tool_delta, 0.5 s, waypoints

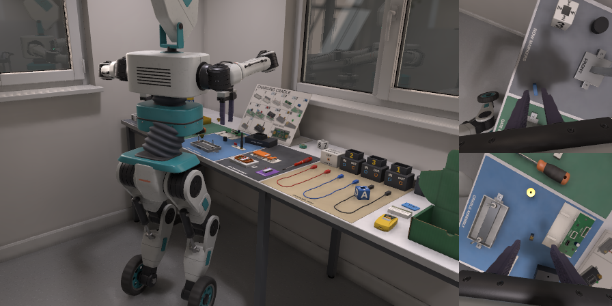R -8 503 1996, -1 100 -1, 51 1 86, 72. L -478 559 2273, 0 100 0, 36 0 93, 28. Base. Camera 614, 1 32 95, 100 -2 0

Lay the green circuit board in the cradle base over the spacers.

R523625519499500533500 L500500500500500500500
